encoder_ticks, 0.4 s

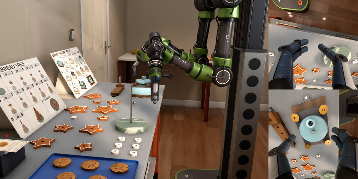R joints -21 -1 124 -23 -89 -150, 466 -121 972, 0 0 -100, -96 28 0, 100, tips 0 -59 145, 12 58 147, -12 58 147. L joints 6 -5 123 -42 -107 -113, 404 325 942, 0 0 -100, 1 100 0, 27, tips 0 22 146, 12 -21 146, -12 -21 146. Torso joints 678. Base. Camera 445 1555 1302, 4 -97 -25, -100 -5 1
1811,2033,3457,1787,1040,344,100,0,-59,145,12,58,147,-12,58,147,2113,1985,3444,1570,835,765,27,0,22,146,12,-21,146,-12,-21,146,678,0,0,2048

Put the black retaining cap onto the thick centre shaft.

1822,2029,3473,1789,1028,337,77,0,-47,145,12,46,147,-12,46,147,2113,1985,3444,1570,835,765,27,0,23,146,12,-22,147,-12,-21,146,678,0,0,2048
